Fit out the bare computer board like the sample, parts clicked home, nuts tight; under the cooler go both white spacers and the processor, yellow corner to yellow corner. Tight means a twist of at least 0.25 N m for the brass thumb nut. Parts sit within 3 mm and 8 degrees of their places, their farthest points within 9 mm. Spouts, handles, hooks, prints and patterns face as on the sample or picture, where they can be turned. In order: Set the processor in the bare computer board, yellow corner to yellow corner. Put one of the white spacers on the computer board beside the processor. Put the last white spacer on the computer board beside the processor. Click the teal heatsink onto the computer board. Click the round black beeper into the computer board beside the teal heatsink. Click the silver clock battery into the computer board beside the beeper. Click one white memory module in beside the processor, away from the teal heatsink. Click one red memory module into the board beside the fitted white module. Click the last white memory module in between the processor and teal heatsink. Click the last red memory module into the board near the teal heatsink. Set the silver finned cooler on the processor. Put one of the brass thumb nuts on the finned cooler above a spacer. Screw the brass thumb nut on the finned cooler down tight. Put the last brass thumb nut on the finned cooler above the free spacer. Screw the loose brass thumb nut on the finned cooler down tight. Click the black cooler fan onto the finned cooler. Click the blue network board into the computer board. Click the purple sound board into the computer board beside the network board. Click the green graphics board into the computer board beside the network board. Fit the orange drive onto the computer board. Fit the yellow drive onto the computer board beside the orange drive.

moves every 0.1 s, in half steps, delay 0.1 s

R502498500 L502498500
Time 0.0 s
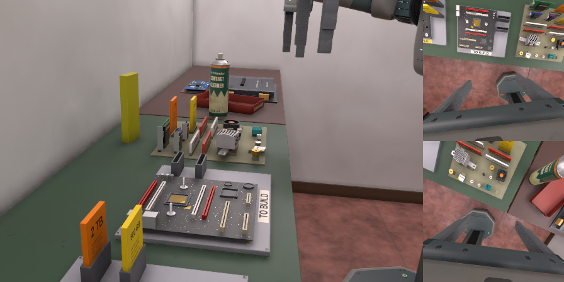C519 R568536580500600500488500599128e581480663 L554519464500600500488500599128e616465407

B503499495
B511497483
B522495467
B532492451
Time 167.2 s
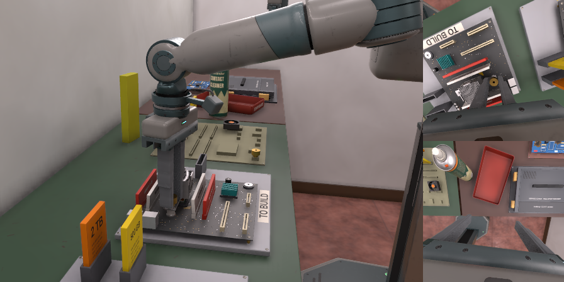C519 R563536660500600500527500596128e622482719 L485589425500600501482501402028e567499412

L503498499499364502500
L504498500499364502500
L502496501500364500500
L502496501500364500500e491496504
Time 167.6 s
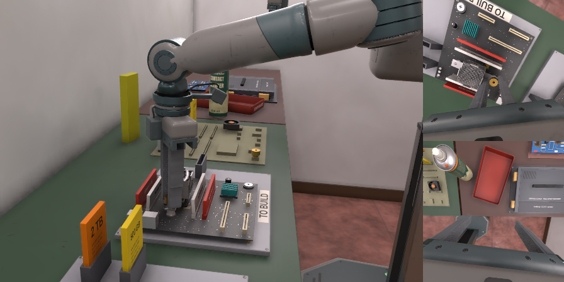C519 R563536660500600500527500596128e622482719 L485589425499600500550501414028e568499412

L502498501500364500500
L502498501500364500500
L504496502500366500500
L504496500500366500500
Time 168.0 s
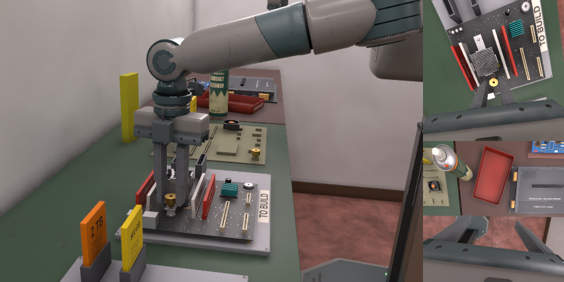C519 R563536660500600500527500596128e622482719 L485589425499600499599500487028e567499412

L504496500500364500500
L502498501500364500500e488494505
L502498501500370500500
L502496501500382500500
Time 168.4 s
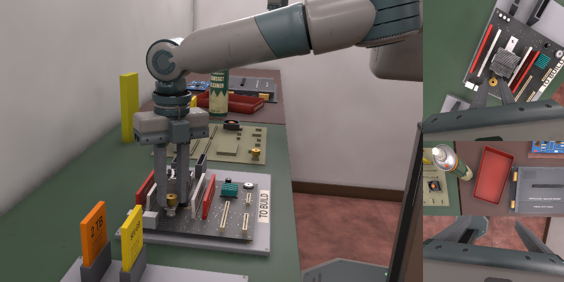C519 R563536660500600500527500596128e622482719 L485589424500600499579500562028e567498413

L504496502500406500500
L504496502500442500500
hold
hold
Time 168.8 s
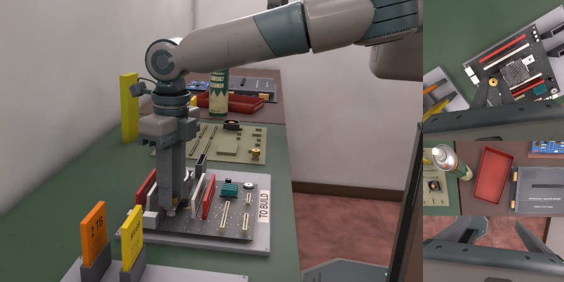C519 R563536660500600500527500596128e622482719 L486589424500600499546500589028e567498413

hold
hold
L504498502500500500472
hold
hold
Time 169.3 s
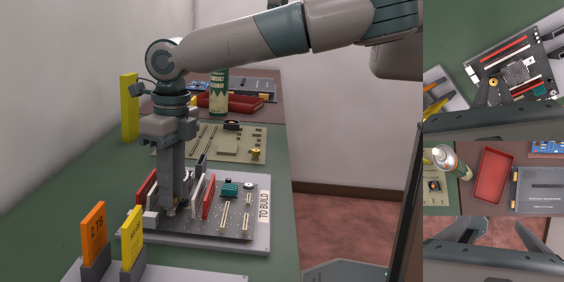C519 R563536660500600500527500596128e622482719 L486589424500600500546500589023e567498413

hold
L504498502500512500500
L504498502500540500500
L504498502500574500500
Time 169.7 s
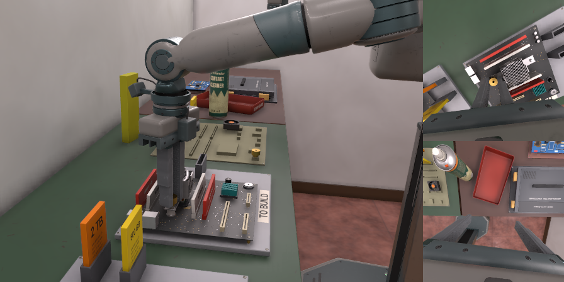C519 R563536660500600500527500596128e622482719 L485589424500600499552500585023e567498413

L504498502500604500500
L504498502500624500500
L503498504500632500500
L503498504500636500500e495496502
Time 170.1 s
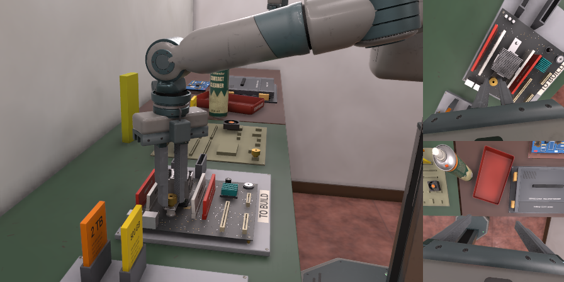C519 R563536660500600500527500596128e622482719 L485589424500600499594500535023e567499412

L503498504500636500500
L503498504500638500500
L503498504500636500500
L503498504500636500500
